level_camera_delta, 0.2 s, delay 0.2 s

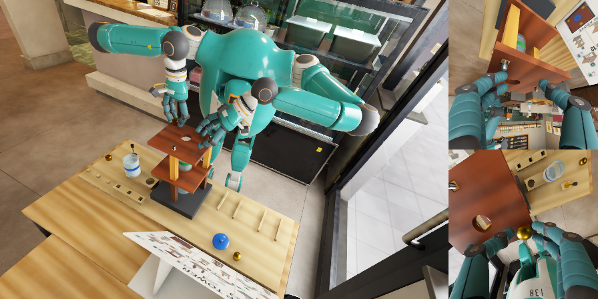R -99 418 589, 0 100 0, -69 0 72, 28, tips 0 -23 146, 12 22 146, -12 22 147. L -6 417 507, -65 76 -4, 6 0 -100, 51, tips 0 34 145, 12 -34 146, -12 -33 147. Base. Camera 751, 10 67 74, 99 -15 0

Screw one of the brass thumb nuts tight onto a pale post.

R500500499500496500495t500505499i500496500m500495499 L500503500500500499501t500500500i500498501m500500500 B500500500
